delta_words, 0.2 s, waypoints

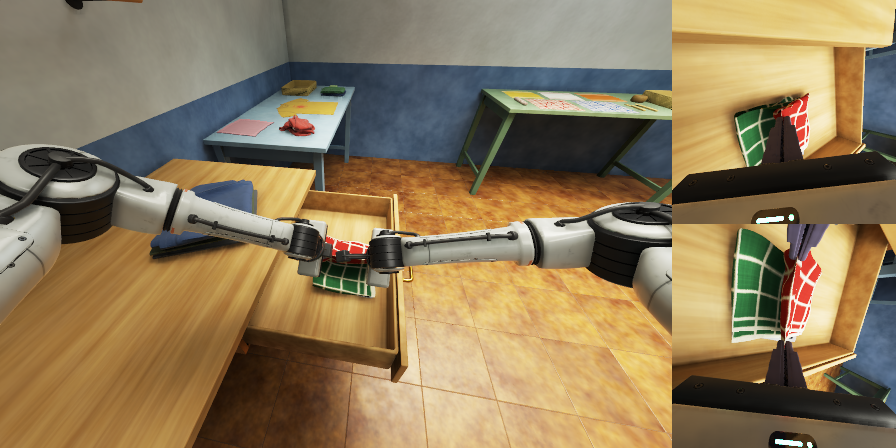R 112 519 416, 7 81 59, 14 -59 80, 2. L -40 519 441, 10 81 57, 15 -58 80, 2. Base. Head 0 42. Camera 1287, 0 67 74, 100 0 0

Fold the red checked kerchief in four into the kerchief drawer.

R left 2 down 11 near 13 tipaway 1 close 2 L left 2 down 12 near 14 tipaway 1 close 1 B500500500
